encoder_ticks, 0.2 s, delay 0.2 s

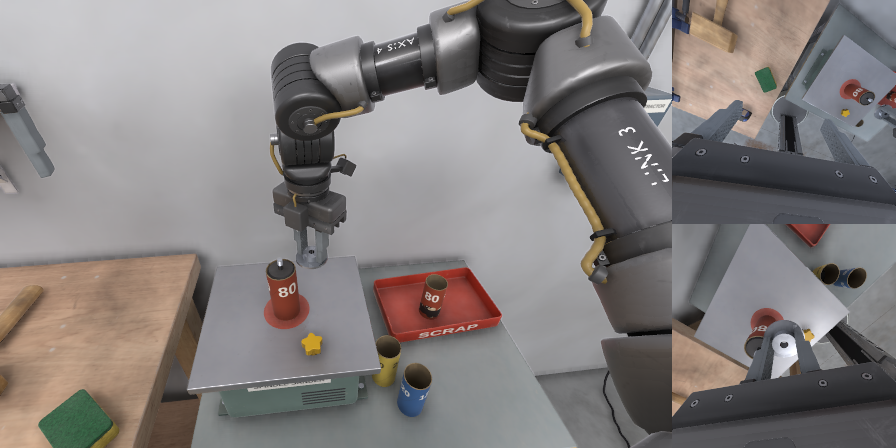R joints 122 16 -121 96 -66 28 -139, 546 -154 367, 0 0 -100, -80 -60 0, 30. L joints 142 6 -140 67 -81 62 132, 567 211 582, 0 0 -100, 0 -100 0, 110. Torso joints 932. Base. Camera 130 -33 754, 74 -30 -61, -37 -93 0
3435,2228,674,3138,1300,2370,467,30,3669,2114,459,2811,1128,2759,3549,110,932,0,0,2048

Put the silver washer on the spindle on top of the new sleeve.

3420,2134,672,3012,1293,2419,435,0,3669,2112,461,2811,1128,2760,3551,110,932,0,0,2048
